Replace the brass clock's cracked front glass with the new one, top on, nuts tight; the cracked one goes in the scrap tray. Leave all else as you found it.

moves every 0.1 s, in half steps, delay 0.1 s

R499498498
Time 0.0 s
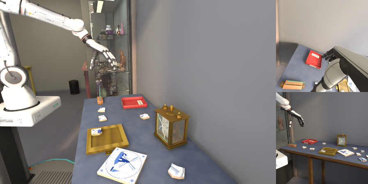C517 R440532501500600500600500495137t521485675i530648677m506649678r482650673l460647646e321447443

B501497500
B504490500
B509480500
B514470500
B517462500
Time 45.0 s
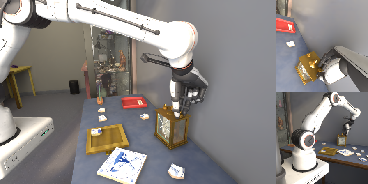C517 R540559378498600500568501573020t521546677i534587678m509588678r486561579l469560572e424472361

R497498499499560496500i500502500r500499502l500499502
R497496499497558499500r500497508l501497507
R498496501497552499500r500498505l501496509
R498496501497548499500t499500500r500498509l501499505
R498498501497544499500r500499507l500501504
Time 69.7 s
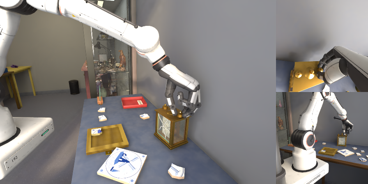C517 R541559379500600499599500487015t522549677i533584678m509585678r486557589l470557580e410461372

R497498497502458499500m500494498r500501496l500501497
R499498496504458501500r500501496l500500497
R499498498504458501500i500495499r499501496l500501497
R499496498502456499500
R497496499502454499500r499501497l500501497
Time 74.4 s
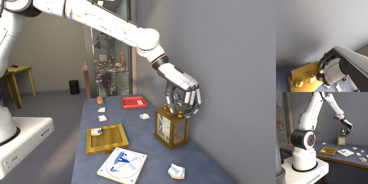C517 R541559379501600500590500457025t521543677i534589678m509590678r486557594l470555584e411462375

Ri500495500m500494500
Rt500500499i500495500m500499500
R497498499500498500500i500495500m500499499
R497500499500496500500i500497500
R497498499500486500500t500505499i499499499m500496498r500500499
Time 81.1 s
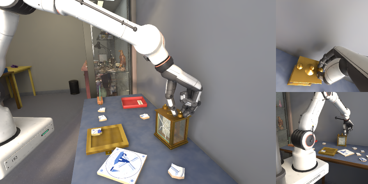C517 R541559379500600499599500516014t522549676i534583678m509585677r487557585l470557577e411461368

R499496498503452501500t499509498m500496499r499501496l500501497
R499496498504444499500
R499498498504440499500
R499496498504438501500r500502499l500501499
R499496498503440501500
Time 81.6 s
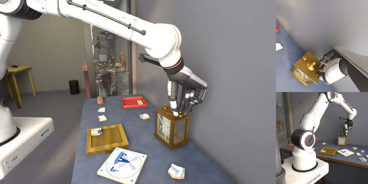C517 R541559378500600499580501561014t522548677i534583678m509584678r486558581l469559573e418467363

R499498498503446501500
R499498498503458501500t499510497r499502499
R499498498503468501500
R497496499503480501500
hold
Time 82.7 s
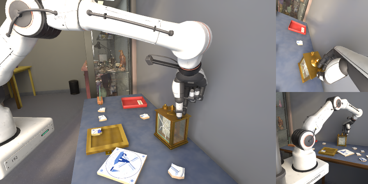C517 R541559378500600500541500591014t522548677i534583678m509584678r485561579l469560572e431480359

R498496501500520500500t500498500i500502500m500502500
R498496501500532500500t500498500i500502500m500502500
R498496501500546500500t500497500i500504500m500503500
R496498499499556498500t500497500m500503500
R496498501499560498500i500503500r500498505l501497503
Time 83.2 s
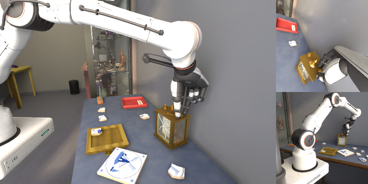C517 R541558378499600500563501578021t522545677i534586678m509588678r485561579l469560572e425473361

R496498501499562498500l500498504
R498498501497556499500r501498510l500497508
R498498501497550499500i500501500r501499507l500499505
R497498499497548499500r500500505l501500503
R496498501497546499500r500500503l501500502
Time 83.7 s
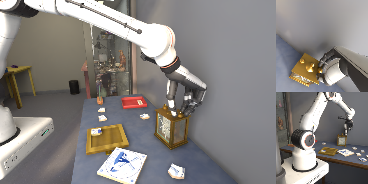C517 R541559379499600501595501531026t521543677i534590678m509590678r486558590l469556580e413462367

R496498501497542499500r500500503l501500502
R498498501497542499500l500500502
R498498501497542499500r500499502l500500502
R498496501496542499500
R498498501496546501500
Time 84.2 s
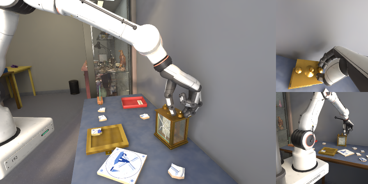C517 R541559379500600502600500494026t521543677i534590678m509590678r486558593l469556583e410461370

R499500498498546501500l501499501
R499500498497536499500
R499498498496526499500
R497498499496514501500
R497500499498504501500
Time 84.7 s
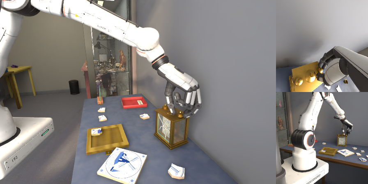C517 R541558379500600501591500459026t521543677i534590678m509590678r486557594l470555584e411462375

hold
R497498499
Rt500504500i500497500m500496500
Rt500506500i500495500m500495500
Rm500495500
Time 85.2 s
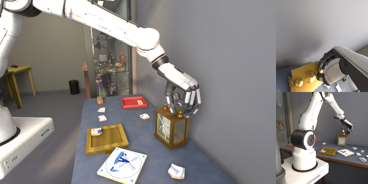C517 R541559379500600500590500457022t522545677i534589678m509588678r486557594l470555584e411462375

R497498499500498500500t500505500i500495500m500495500
Rt500500499i500495500m500500499
Ri500495500m500500499
R497500499500496500500t500505499i499499500m500497499
R497498499500486500500t500509499i499499499m500494499r500500497l500501498
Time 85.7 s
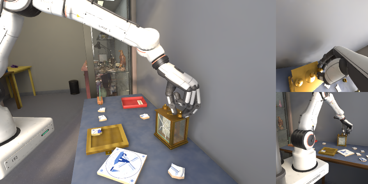C517 R541559379500600500591500459017t522547676i534583679m509586678r486557594l470555584e411462375

R497498499500474500500t500508499m500495499r500500496l501501496
R497500499502462499500t500508498i499497498r500500496
R497498497502456499500t500509498m500495498r500500496l501501496
R497498497502456499500t500510497i499496499r500500496l501501497
R497498499502456499500i499495499m500494498r500500496l500501497
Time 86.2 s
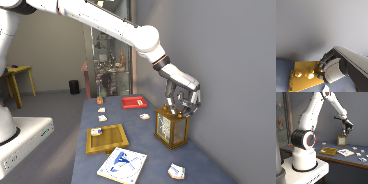C517 R541559379500600499600500492014t522549677i533584678m509585678r486557588l470557579e410461371

R499498498502456499500t500510497r500501496l500501497
R499498498503458501500r499501496l500501497
R499498498503456501500r499501496l500501497
R499498498504456499500
R499498498504452499500r500501497l500501497
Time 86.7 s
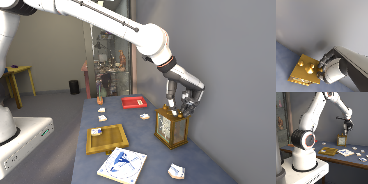C517 R541559379499600499595501530014t522549677i533584678m509584679r486558582l469559574e412462367

R499498498504446499500
R499498498503440501500r500502498
R499498498503438501500
R499498498503442501500
R497498499503448501500t499511497r499502499
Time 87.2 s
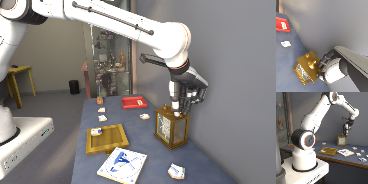C517 R541559378500600499567501575014t522549677i533583678m509584678r486560580l469560572e421470362

R497498499503458501500
R497498499503470501500
R497498499503482501500
hold
R497498499501498502500t499510497i500496499
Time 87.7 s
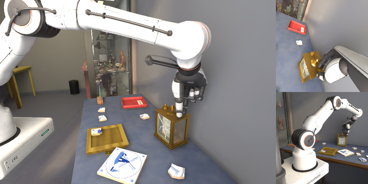C517 R541559378501600500541500591014t522549677i533583678m509584679r485561579l469560572e430479359

Rt498508498i500498499m500496498
Rl500500501
Rt499507498m500496498r500500501
R498498501500502500500t500503499i500499500m500498499r500500501
Rt501500500i500500501m500499500r500500499l501500500
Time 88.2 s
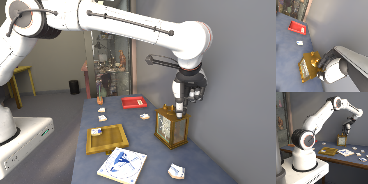C517 R541559378500600500541500591015t521549677i534584678m509584678r485561580l468560573e431480359

R498496501500510500500t500499500i500501500m500501500r500500499
R497496499500522500500t500499500i500502500m500502500
R497496499500536500500t500498500i500503500m500503500
R498496501500548500500t500496500i500504500m500504500
R496498501499556498500i500504500m500504500r500499502l501497504
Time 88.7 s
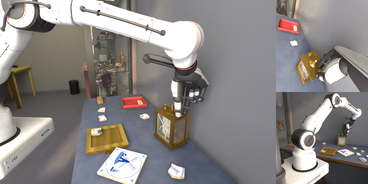C517 R541558378499600501564500577021t522545677i534587678m509588679r486561579l469560572e424473361

R496498501497560499500m500503499r500497509l500498504
R496498501497560499500m500501499r500498507l501497508
R498496501499554496500l501499504
R498498501497550499500r500500503l502497505
R496498501497546499500r500500503l501499504
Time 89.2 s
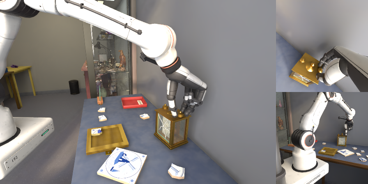C517 R541558378499600501594501534026t522543677i534590678m509590678r486558588l470556580e413463366

R496498501497544499500
R498496501497542499500r500500503
R498498501497542499500r500500503l500501502
R498498501497542499500
R498498501498544501500r500499502
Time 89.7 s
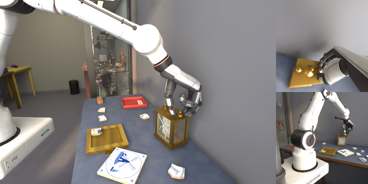C517 R541558379500600502600500493026t522543677i534590678m509590678r486558593l470556584e409460370

R498500501496544501500
R499500498496544499500
R499498498496538499500
R500496500498526501500
R499498498498514501500
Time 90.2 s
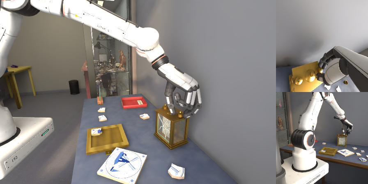C517 R541559379500600501592500460026t522543677i534590678m509590678r486557594l470556585e410461374

R497500499
hold
hold
R497498499500498500500t500506499i500495499m500496500
Rt500507499i500494499m500495500
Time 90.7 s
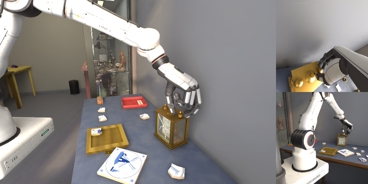C517 R541559379500600500590500457026t522543677i534590678m509590678r486557594l470556585e411462375

R497498497500498500500i500494500m500495500
Rt500504500i500496500m500495500
R497498499500498500500t500499500i500501500m500499500
R497498499500496500500t500503499i499499499m499498499r500500499l501500499
R497498499500486500500t500507498i499498499m499497498r500500496l501500496
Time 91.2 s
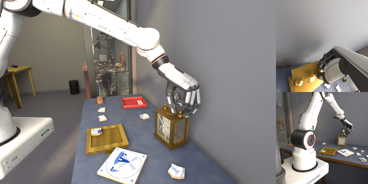C517 R541559379500600500591500459017t522547677i534585678m509586679r486557594l470556585e411462375

R497498499500476500500t500508498i499496499
R497498499502464499500t500508498r500500496l501501496
R497498497502456499500t500508498i499496499m500496499r500500496l501501496
R499498496502456499500r500500496
R499498496502458499500t500508497i499495498m500495498r500501496l500501497
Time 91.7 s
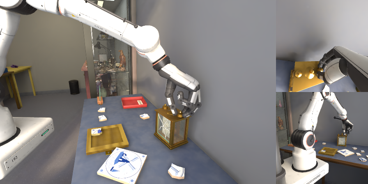C517 R540559379499600499599500488014t522549676i533584678m509585678r486557587l470557579e410461372

R499498496502458499500r500501496l500501497
R499498496502456499500
R499498498502456499500t499509498i500496499r500501496l500501497
R499496498504456499500
R499496496504452501500
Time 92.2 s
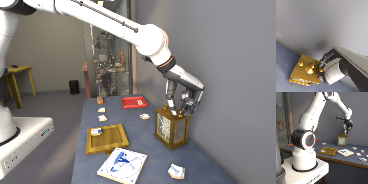C517 R541559379500600499596501529014t522549676i534583677m509584677r486558582l470558574e412462367

R499498498504446501500r499502498l500501498
R499498498502440499500
R499496498502438499500
R499496498503440501500
R499498498503446501500
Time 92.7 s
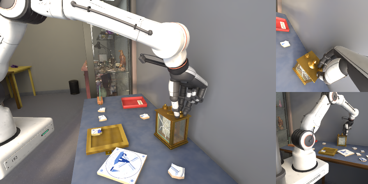C517 R541559378500600499563501577014t522549676i534583677m509584677r486560580l469560572e423472361

R499498498503458501500
R499496498503468501500
R498498501503480501500
R498498501t498509497r500502499
hold
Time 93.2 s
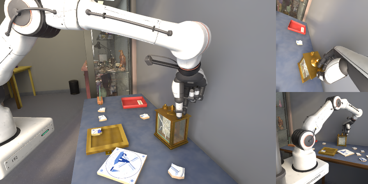C517 R541559378501600500541500591014t522549676i534583677m509584677r486560580l469560572e430479359

R498498501501500502500
hold
Ri499497499m500497499
Rt499504499i499499500m500498500
R498496501500502500500t500499500i500501500m500501500
R498496501500510500500
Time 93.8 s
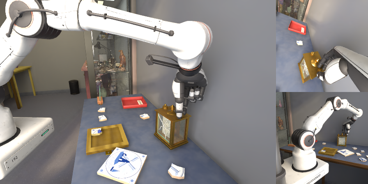C517 R541559378500600500542500591015t522549676i534584678m509585678r486561579l469560572e431480359

R497496499500520500500t500499500i500502500m500502500
R497496499500534500500t500498500i500502500m500502500
R498498501499546498500t500497500i500503500m500503500
R496498501499554498500
R496498501499562498500i500503500r500498505l501498505
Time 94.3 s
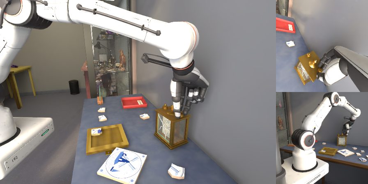C517 R541559378499600500567500575022t522545677i534587678m509588678r486561579l469560572e425473361

R497496499497560499500t500499500m500501500l500498504
R496498499497554499500r500497510l501497508
R496498501497552499500t500499500r500499506l500499505
R498498501497548499500r500500505l500500505
R498498501497544499500r500500503l500500502
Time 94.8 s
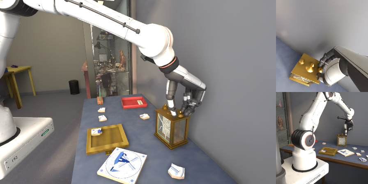C517 R541559378499600501595501530025t521544676i534589678m509590678r486558589l469556580e414463366

R498498501497542499500r500500503l501500502
R498498501497542499500i500501500l501500502
R498498501497542499500r500499502l501500502
R498498501496542499500l500499502
R498498501496546501500r500499502
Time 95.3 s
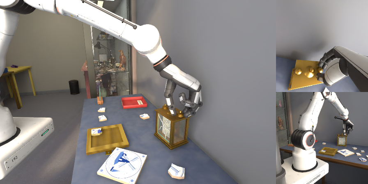C517 R541558379500600501599500486025t521543676i534590678m509590678r486558593l470556584e410461371

R497500499498546501500l500499501
R499500498497538499500
R499498498497526499500
R497498499498514501500
R497498499
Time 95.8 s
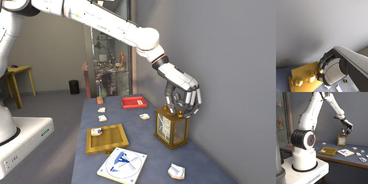C517 R541559379500600501590500457025t521543676i534590678m509590678r486557594l469555585e411462375

R497498499498500501500
hold
hold
Rt500503500i500498500m500497500
R497500499500498500500t500504500i500496500m500495500
Rt500504500
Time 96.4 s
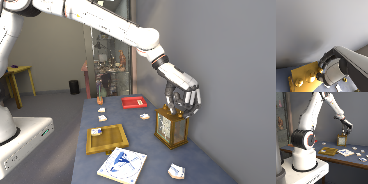C517 R541559379500600500590500457023t521545676i534589678m509588678r486557594l469555585e411462375

Rt500504500i500496500m500495500
R497498499500498500500t500504500i500496500m501500500
R497498499500496500500t500501500i500496500
R497498499500488500500t500501499i499500500m500498499
R497498499500476500500t500505498i499499499m499495498r500500497l501501498
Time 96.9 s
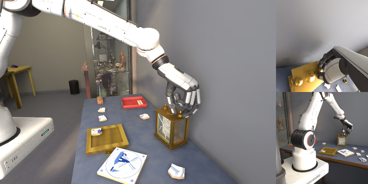C517 R541559379500600500592500460017t522548677i534585678m510586678r486557594l469555585e411462375

R497498499502464499500t500507498i499498499m499494498r500500496l501501496
R497498499502456499500t500508498i499496499r500500496
R497496499502454499500t500508498m500495498r500500496l501501496
R499496498502456499500t500508498r500500496l501501497
R499496498502458499500r500500496l501501497
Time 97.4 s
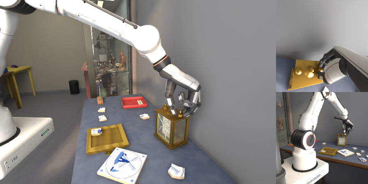C517 R541559379500600499600500496014t522549676i533585678m509584678r486557589l470557580e410461371

R497498499502458499500r499501496l500501497
R497496499502456499500r499501496l500500497
R499496498502454499500r500501496l500501497
R499498498504450501500
R499496498504446501500r500501497l500501497
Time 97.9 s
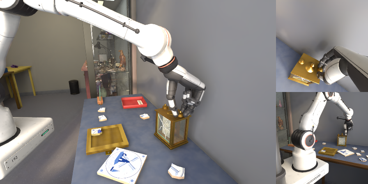C517 R541559378500600499593501537014t522549676i533585678m509584678r486558583l470558575e413463366

R499496498502442499500
R497496499502438499500r499502498l500501498
R497496499503440501500
R499498498503446501500
R497498499503458501500t499509498m500496499r500502499
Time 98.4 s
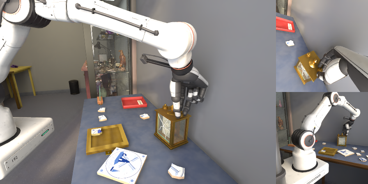C517 R541559378500600499560500580014t522549676i533585678m509584678r486560580l469560572e424472361

R497498499501468502500
R497496499501480502500
hold
R497494499
R498492501
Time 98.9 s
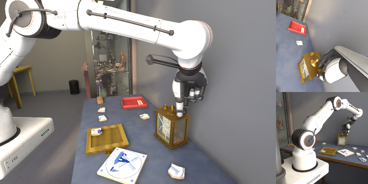C517 R541558378500600500541500591014t521549677i533585678m509584678r486561579l469560572e431480359

R498492501
hold
hold
hold
hold
R497494499
